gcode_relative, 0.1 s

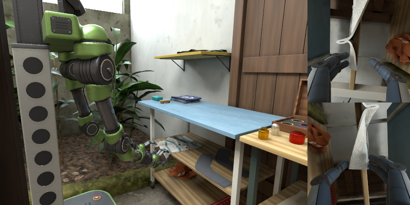R 646 46 450, 99 16 3, -3 -1 100, 47, tips 0 -34 146, 12 32 147, -12 29 146. L 659 214 450, 96 -26 4, 4 -1 -100, 48, tips 0 34 146, 12 -31 147, -12 -31 146. Base. Camera -135 -959 1073, 55 82 -18, 83 -55 0

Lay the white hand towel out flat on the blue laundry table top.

T1 G91 G1 X0.0 Y0.0 Z0.0 A0.0 B0.0 C0.0 S49.4
T2 G91 G1 X0.0 Y0.0 Z0.0 A0.0 B0.0 C0.0 S49.7
T2 M100 (index) 0.0 -1.0 -0.1
